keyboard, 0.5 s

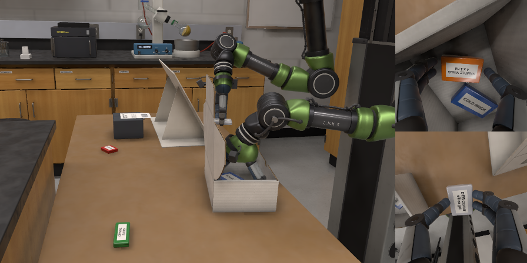R 87 332 1247, 0 100 0, 2 0 100, 40, tips 0 -29 145, 12 28 146, -12 28 146. L 113 443 920, -4 99 -10, -90 0 43, 89, tips 0 53 145, 12 -51 147, -12 -55 147. Base. Camera 464, 1 29 96, 100 -3 0

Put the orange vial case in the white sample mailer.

R> d24 r7 s87 i1 q6 l1 x15 L> d1 r53 x1 middle 0 4 0
